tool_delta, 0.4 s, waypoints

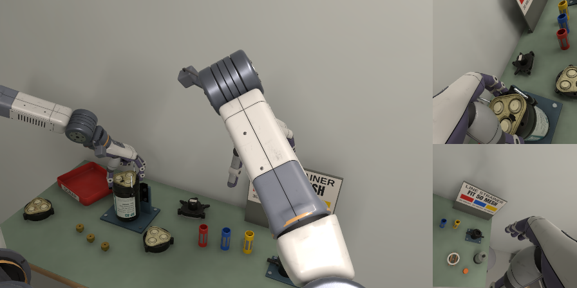R 91 402 592, 0 100 0, 67 0 74, 96, tips 15 -12 123, 21 106 124, 4 106 125, -13 107 122, -28 104 102. L -228 720 965, 0 100 0, -87 0 -50, 74, tips 15 -1 125, 24 -90 125, 6 -90 125, -10 -41 57, -21 -41 52. Camera 875, 3 52 86, 100 -6 0

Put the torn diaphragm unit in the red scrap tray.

R500500500500500500500 L499500454500500499486t501478499i499511500m500511499r500499499l500500500
